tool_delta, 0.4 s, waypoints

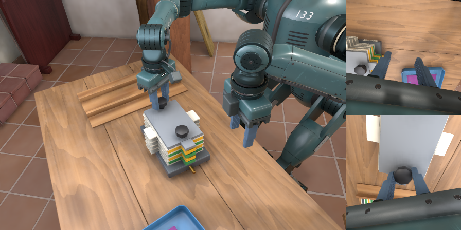R -72 538 635, 0 100 1, -63 1 -78, 35. L 124 475 439, 0 100 0, 32 0 -95, 51. Base. Camera 671, -4 68 73, 100 7 0

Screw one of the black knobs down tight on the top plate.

R501502501499499605466 L500500500 B500500500
